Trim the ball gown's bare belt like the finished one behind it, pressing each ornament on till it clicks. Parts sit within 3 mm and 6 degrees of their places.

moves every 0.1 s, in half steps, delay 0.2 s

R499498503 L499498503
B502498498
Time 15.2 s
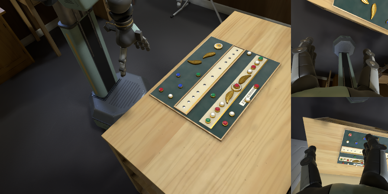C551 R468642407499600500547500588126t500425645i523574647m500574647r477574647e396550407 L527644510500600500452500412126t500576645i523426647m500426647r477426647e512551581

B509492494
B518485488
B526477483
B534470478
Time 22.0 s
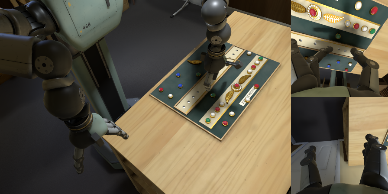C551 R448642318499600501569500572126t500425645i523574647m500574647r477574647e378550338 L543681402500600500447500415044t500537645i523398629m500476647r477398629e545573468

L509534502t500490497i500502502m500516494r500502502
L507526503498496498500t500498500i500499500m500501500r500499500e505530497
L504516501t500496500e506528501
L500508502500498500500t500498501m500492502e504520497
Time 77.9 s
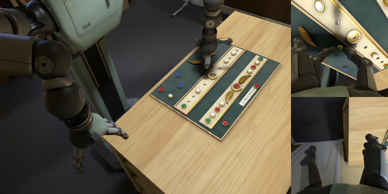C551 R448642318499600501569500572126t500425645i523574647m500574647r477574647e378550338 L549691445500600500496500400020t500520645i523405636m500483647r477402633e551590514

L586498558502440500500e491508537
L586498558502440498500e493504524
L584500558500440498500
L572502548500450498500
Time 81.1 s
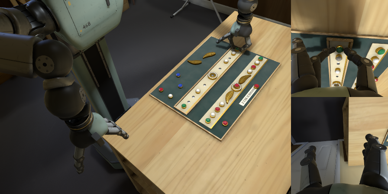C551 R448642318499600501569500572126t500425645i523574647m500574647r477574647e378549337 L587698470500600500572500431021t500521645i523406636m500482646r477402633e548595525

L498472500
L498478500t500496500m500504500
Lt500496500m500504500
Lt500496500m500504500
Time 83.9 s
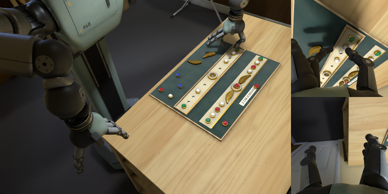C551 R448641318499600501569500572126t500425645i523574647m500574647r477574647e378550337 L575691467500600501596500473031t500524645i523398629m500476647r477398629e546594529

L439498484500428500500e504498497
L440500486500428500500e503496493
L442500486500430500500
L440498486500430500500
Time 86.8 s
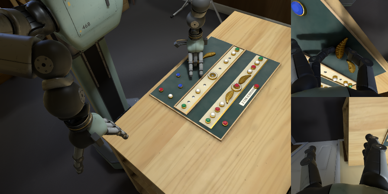C551 R448642318499600501569500572126t500425645i523574647m500574647r477574647e378550337 L532700456500600500508500600022t500521645i523397629m500482647r477398629e550600521

Lt500498500m500500501
Lt500499499i500501501m500502499r500501501
Li500502501r500503503
Lt500498499i500502502m500503499
Lt500498500r500503503
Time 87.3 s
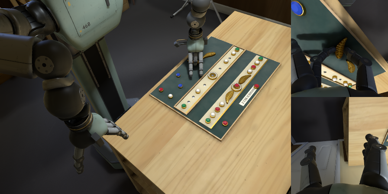C551 R448642318499600501569500572126t500425645i523574647m500574647r477574647e379550337 L532700456500600500508500600019t500520645i523399630m500483646r477398630e550600521

Li500503502r500503502
Li500501501r500501501
hold
L498502502i500501501r500501500
Li500501500r500500499
L498500502
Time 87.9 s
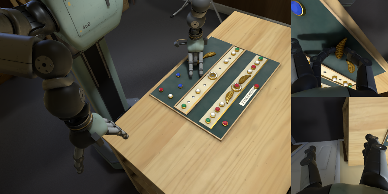C551 R448642318499600501569500572126t500425645i523574647m500574647r477574647e378550337 L532700456500600500508500600018t500519645i523400632m500483646r477402633e550600521

Li500501500r500499500
L498498502
L498492502
L498480502i500500501r500501500
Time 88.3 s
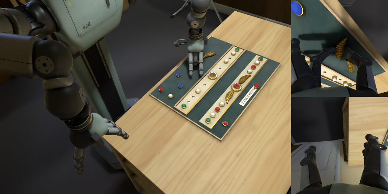C551 R448642318499600501569500572126t500425645i523574647m500574647r477574647e378550337 L532700456500600500508500600018t500519645i523402633m500484646r477400632e550600521

L500472500500502500500r500499499
L504472497500516500500
L511478494500532500500i500500499
L520480490500550500500e503486493
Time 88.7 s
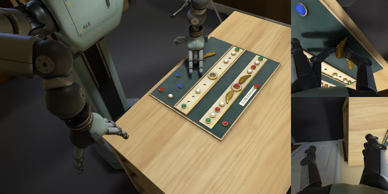C551 R448642318499600501569500572126t500425645i523574647m500574647r477574647e378550337 L533695456500600500513500599018t500520645i523402633m500484646r477403634e549598522

L528478486500564500500e503474485
L527484484500570500500e505472483
L527492484500572500500e505484483
L527496484500572500500e505490483
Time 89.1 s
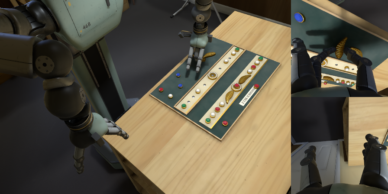C551 R448642318499600501569500572126t500425645i523574647m500574647r477574647e378550338 L538691453500600500554500584018t500520645i523405636m500484646r477403634e550593520

L529498484500572500500e506490478
L530500486500572500500
L527500484500572498500
L528500486500572498500
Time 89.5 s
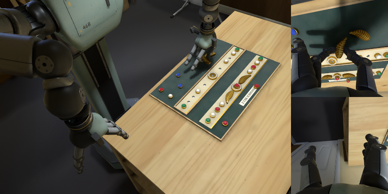C551 R448641318499600500569500572126t500425645i523574647m500574647r477574647e378549337 L545691449499600500590501543018t500520645i523405636m500484646r477403634e551591517

L529498484500572500500
L527498484500572500500
L528498486500574498500e503488475
L528502486500572498500
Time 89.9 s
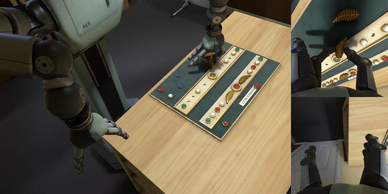C551 R448642318499600501569500572126t500425645i523574647m500574647r477574647e378549337 L552691446500600500600500490018t500520645i523406636m500484646r477403634e551591513

L527504484500570500500
L524506487500560500500
L518504490500548500500
L511502494500532500500
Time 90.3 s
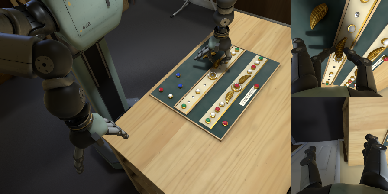C551 R448642318499600501569500572126t500425645i523574647m500574647r477574647e378550337 L558692442500600500582500443018t500520645i523406636m500484646r477403634e552589509

L505500497500518498500
L500498500500508498500
hold
hold
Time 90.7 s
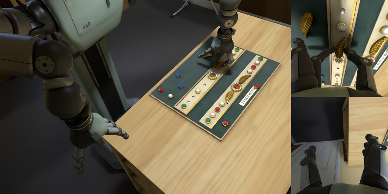C551 R448642318499600501569500572126t500425645i523574647m500574647r477574647e378550337 L560693441500600500572500430018t500520645i523406636m500484646r477403634e552589508

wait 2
L500514502
L503526504
L500526502500500502500
L498518500
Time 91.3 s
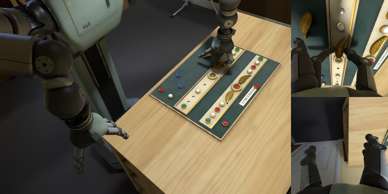C551 R448642318499600501569500572126t500425645i523574647m500574647r477574647e378550337 L560695441500600500571500430018t500520645i523406636m500484646r477403634e552591507

hold
L498502502
hold
hold
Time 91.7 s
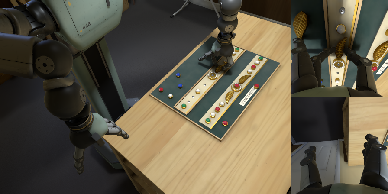C551 R448642318499600501569500572126t500425645i523574647m500574647r477574647e378550337 L560699441499600500571501430018t500520645i523406636m500484646r477403634e553592506

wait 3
Lt500499500i500497498m500501500r500499499
Lt500500499i500499500m500501500r500499500
Lt500501500m500499500
Lr500499499
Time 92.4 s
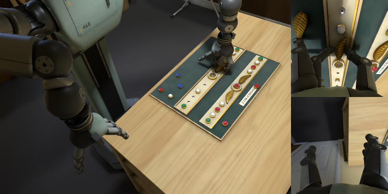C551 R448642318499600501569500572126t500425645i523574647m500574647r477574647e378550337 L560699441499600500571501430019t500520645i523405636m500483647r477403634e553592506

L498498500t500502500m500498500r500500501
L498496500t500498500i500492493m500502500r500495495
L498488500t500495500m500505500
L498480502t500495500e500484498
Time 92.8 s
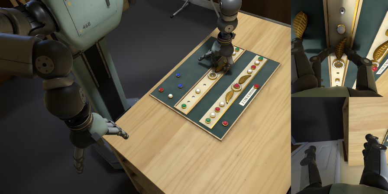C551 R448642318499600501569500572126t500425645i523574647m500574647r477574647e378550337 L560699441499600500571501430021t500521645i523405635m500482647r477402633e553592506

L499484504t500495500m500506500e500488498
L499494504t500495500
L497500505t500495500m500503500
Lt500486494i500503503m500521489r500497497
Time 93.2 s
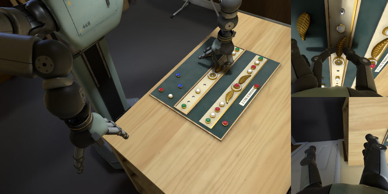C551 R448641318499600501569500572126t500425645i523574647m500574647r477574647e378549337 L560696442500600500571500430012t500516645i523398629m500487647r477402633e552590507

Lt500499500i500500501m500501500r500496496
L498500502t500500501r500498498
L498510502i500499499
L498520500
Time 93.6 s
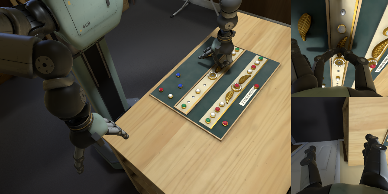C551 R448642318499600501569500572126t500425645i523574647m500574647r477574647e378549337 L560696442499600500571501430000t500510644i523398630m500494645r477403634e552590507

L498528500i500498498r500497498
L498538502t500502501
L496540503r500496497
L497540505t500504502r500495496
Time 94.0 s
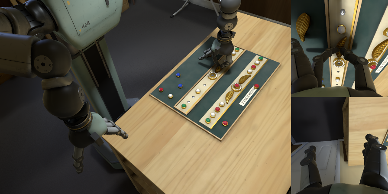C551 R447641318499600501569500572126t500425645i523574647m500574647r477574647e379549337 L560697442501600500571499430002t500509644i523399631m500489646r477403634e553591507

hold
Lt500505503
L497536505t500511504m500497503
L497526505t500516504m500492503
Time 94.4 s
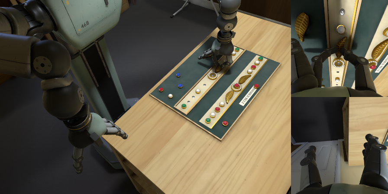C551 R447642318499600501569500572126t500425645i523574647m500574647r477574647e379549337 L560697442501600500571499430003t500509643i523399631m500489645r477398630e553591506

L497512505t500522503m500487503
L497498505t500525503m500483503
L498482500m500481504
L510468488t500504500m500489501
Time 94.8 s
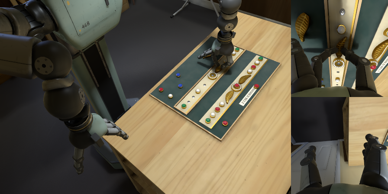C551 R448642318499600501569500572126t500425645i523574647m500574647r477574647e379550337 L560697442500600500571501430023t500523645i523399631m500483646r477397629e553591507

L527462472t500496499m500500499
L545476452t500493499m500504498
L562492438500498500500m500504499e503494420
L569500430m500503500e499494410
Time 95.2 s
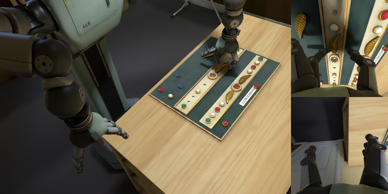C551 R448641318499600500569500572126t500425645i523574647m500574647r477574647e378549337 L566691436500600500571500430035t500527645i523399631m500475647r477397629e553589501

L569498430
L567496431
L564498435
L556502443500498498500
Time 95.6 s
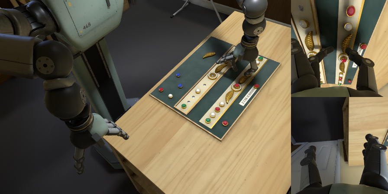C551 R448642318499600501569500572126t500425645i523574647m500574647r477574647e378550337 L580691422499600500572501430030t500525645i523399631m500477647r477397629e553588487

L544504456
L531504471
L517500484
hold
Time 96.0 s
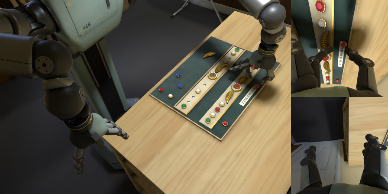C551 R448642318499600501569500572126t500425645i523574647m500574647r477574647e378550338 L592692410499600501572501431030t500525645i523399631m500477647r477397629e547593464

hold
hold
hold
hold
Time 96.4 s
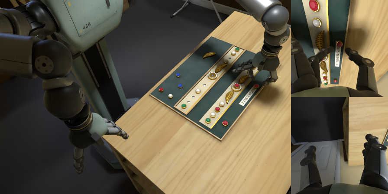C551 R448642318499600501569500572126t500425645i523574647m500574647r477574647e378550338 L593692409500600500572500431030t500525645i523399631m500477647r477397629e547593463

L498500502
L498502502
L499512504
L499524506
L499528504
L498526502t500499500i500498498m500502500
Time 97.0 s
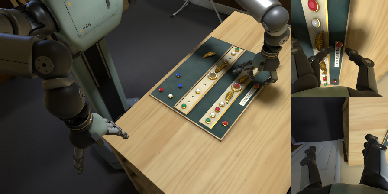C551 R448642318499600501569500572126t500425645i523574647m500574647r477574647e378550337 L593694409500600500572500431030t500525645i523399631m500477647r477397629e547595462

L498522502t500495500m500506500
L496518503
L496512503t500495500i500498498m500506500
Lt500495500m500505500
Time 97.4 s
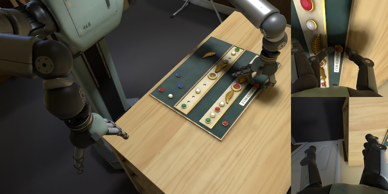C551 R448642318499600501569500572126t500425645i523574647m500574647r477574647e378550337 L593699409500600500572500431027t500524645i523399631m500479647r477397629e546598461

Lt500498500m500505500
L500504500t500501500m500505500
Lt500498499m500502499
Li500499499m500502499r500502502
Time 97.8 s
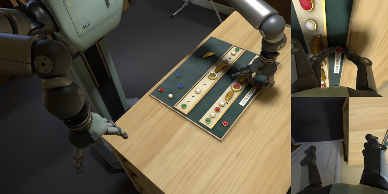C551 R448642318499600501569500572126t500425645i523574647m500574647r477574647e378550337 L593700409500600501572501431020t500520645i523400631m500482647r477397629e546599461

L498504502t500497499
Li500500499
Lr500502501
Li500499499r500501501
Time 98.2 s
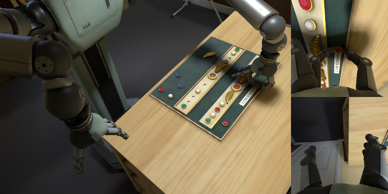C551 R448642318499600501569500572126t500425645i523574647m500574647r477574647e378550337 L593700409500600501572501431019t500520645i523401632m500483646r477399630e546599461

hold
Lr500502502
Lr500501501
L498500502
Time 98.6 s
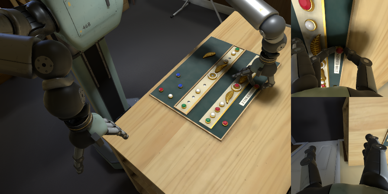C551 R448642318499600501569500572126t500425645i523574647m500574647r477574647e378550337 L593700409500600501572501431019t500520645i523404635m500483646r477400631e546599461

L498494502
L498482502
L497468507
L489460525m500503500
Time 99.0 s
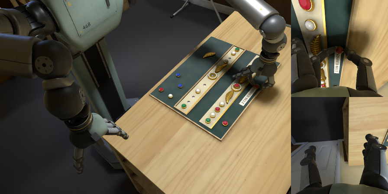C551 R448642318499600501569500572126t500425645i523574647m500574647r477574647e378550337 L593700409500600501572501431019t500519645i523403634m500483646r477401632e546598461

L479458545
L471474574
L463492594
L458498601e515486611
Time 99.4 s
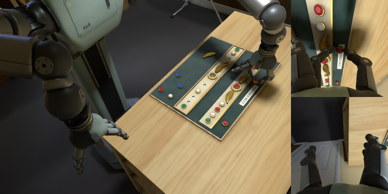C551 R448642318499600501569500572126t500425645i523574647m500574647r477574647e378550337 L591693414500600500572500431019t500519645i523403634m500483647r477401632e550592470

L458498601e506490607
L457500599e499496600
L459500597e492500600
L464502583e489502584
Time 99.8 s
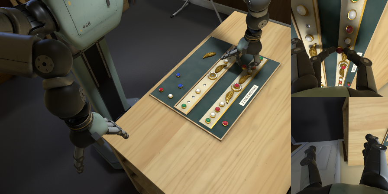C551 R448642318499600501569500572126t500425645i523574647m500574647r477574647e378550337 L582692438500600500572500431019t500519645i523403634m500483647r477401632e553588502

L471508567e489504564
L480506543
L488504523
L494502509
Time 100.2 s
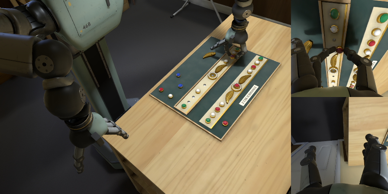C551 R448641318499600501569500572126t500425645i523574647m500574647r477574647e378550337 L575693454500600500573500431019t500519645i523403634m500483647r477401632e550589517

hold
hold
hold
hold
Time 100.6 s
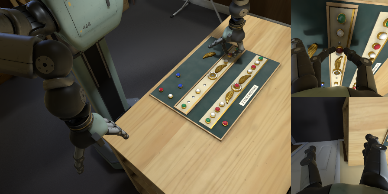C551 R448642318499600501569500572126t500425645i523574647m500574647r477574647e378550337 L574693456500600500572500431019t500519645i523403634m500483647r477401632e550589518

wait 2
L502512508
L505524513
L504524511
L501514504
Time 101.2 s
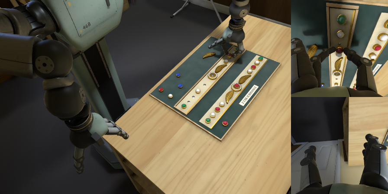C551 R448642318499600501569500572126t500425645i523574647m500574647r477574647e378550337 L575696457500600500572501431019t500519645i523403634m500483647r477401632e550591518

L498508500
hold
Lt500499500m500503499
hold
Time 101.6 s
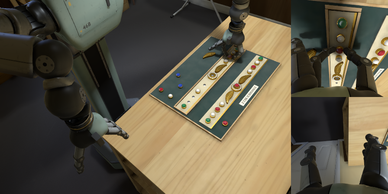C551 R448642318499600501569500572126t500425645i523574647m500574647r477574647e378550337 L575699458500600500572501431018t500519645i523403634m500483647r477401632e550592518

hold
Lm500502499
hold
hold
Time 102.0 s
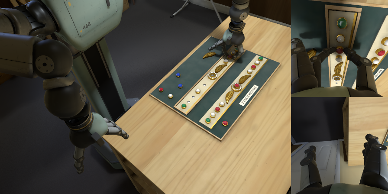C551 R448642318499600501569500572126t500425645i523574647m500574647r477574647e378550337 L575699458500600500572501431018t500520645i523403634m500484646r477401632e550591518

Lt500499500i500498499m500501500
Lt500501500i500499500m500500501
Lm500499500
Lt500501500
Lt500501500m500499500
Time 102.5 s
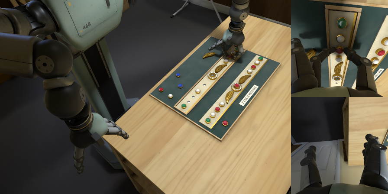C551 R448642318499600501569500572126t500425645i523574647m500574647r477574647e378550337 L575699458500600500572501431020t500520645i523402634m500483647r477401632e550591518

L498494500t500498500i500494495m500502500r500496497
L498482500t500495500m500505500
L498472500
L494478501t500495500m500505500
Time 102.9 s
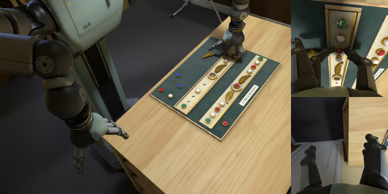C551 R448642318499600501569500572126t500425645i523574647m500574647r477574647e378550337 L575698458500600500572501431021t500521645i523403634m500482647r477400632e550591518

L492490502t500495500m500504500
Lt500493497m500510496
Lt500479490i500502502m500531483r500501501
L498500500t500498500i500500499m500500501r500498498
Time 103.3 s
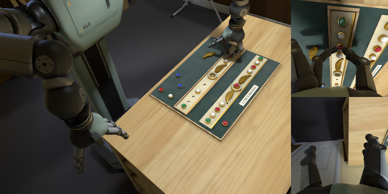C551 R448642318499600501569500572126t500425645i523574647m500574647r477574647e378550337 L575694458500600500572500431008t500514645i523398630m500489647r477399631e550590520

L498502500t500493498i500501501m500509497r500499499
L498512500t500503502i500498498m500494503r500498498
L498522500t500501501r500497497
L498530500
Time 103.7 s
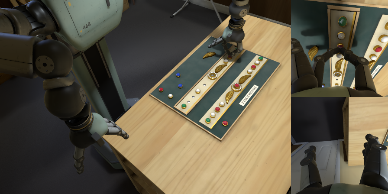C551 R448642318499600501569500572126t500425645i523574647m500574647r477574647e378550337 L575695458500600500572501431000t500510644i523400632m500495645r477400631e550590519

L498540502t500501501m500494504
L498540502m500493505
Lm500492507
Lm500491507
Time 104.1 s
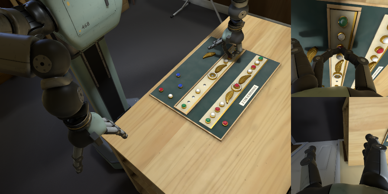C551 R447641318500600501569500572126t500425645i523574647m500574647r477574647e379550337 L575697458501600500573499431000t500511644i523399631m500495642r477400631e550591518

Lm500490508
L498534502t500506502m500484509
L498522502t500512502m500478509
L498506502t500517501m500471509
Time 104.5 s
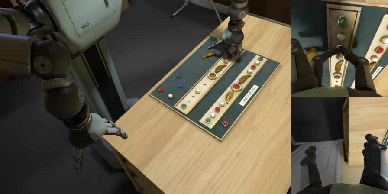C551 R447642318499600501569500572126t500425645i523574647m500574647r477574647e379550337 L575697458501600500573499431000t500511644i523399631m500494642r477400631e550592518

L496492503t500519500m500465508
L491480506500502500500t500508500m500464507
L481472508498512498500t500502500m500491500
L468474515500524500500t500498500m500509497e494486520
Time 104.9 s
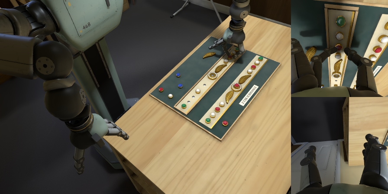C551 R448642318499600501569500572126t500425645i523574647m500574647r477574647e378550337 L575696457499600501572501431039t500527645i523399631m500470650r477400631e550591520

L453482520500538500500t500498500m500515497e491488526
L441490523500548500500
L436498528500552500500m500505499
L438500527500552500500
